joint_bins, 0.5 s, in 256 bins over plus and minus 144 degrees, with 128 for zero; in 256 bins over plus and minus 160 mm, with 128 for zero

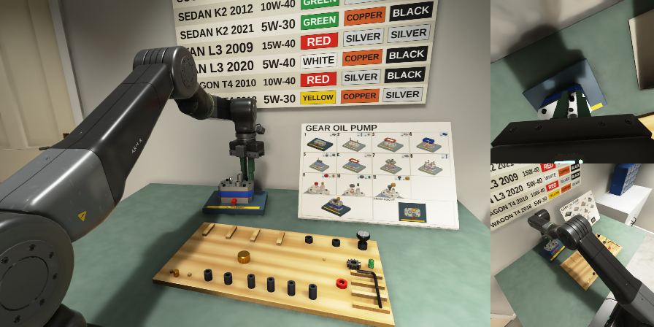R joints 1 72 28 0 80 17, 798 -79 96, 0 0 -100, -31 -95 0, 15. Torso joints 529. Base. Camera -94 -308 410, 93 25 -28, 24 -97 -5

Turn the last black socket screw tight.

128 128 128 128 128 134 0 128 128 128 128
